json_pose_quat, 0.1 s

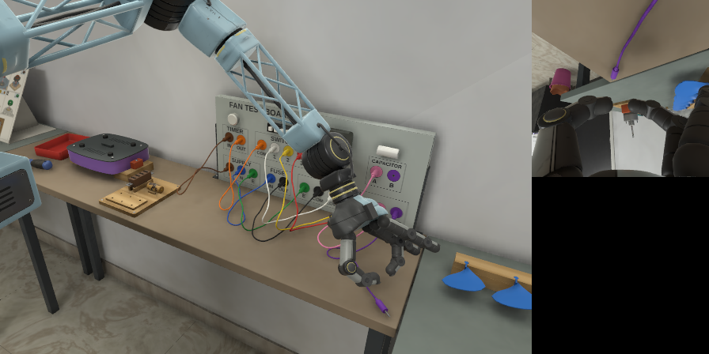R 477 -625 72, -37 -57 -73, 76 -64 12, 23, tips 0 -24 158, 30 124 157, 0 22 160, -30 124 157. Camera -171 -590 601, 84 29 -45, 34 -94 2
{"arm": {"position": [0.477, -0.625, 0.072], "rotation": [0.205, 0.854, 0.371, -0.303], "gripper": 0.023, "thumb": [0.000, -0.024, 0.158], "index": [0.030, 0.124, 0.157], "middle": [0.000, 0.022, 0.160], "ring": [-0.030, 0.124, 0.157]}}

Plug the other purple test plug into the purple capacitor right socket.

{"arm": {"position": [0.476, -0.625, 0.063], "rotation": [0.205, 0.853, 0.371, -0.303], "thumb": [0.000, -0.024, 0.157], "index": [0.030, 0.125, 0.158], "ring": [-0.030, 0.125, 0.157]}}
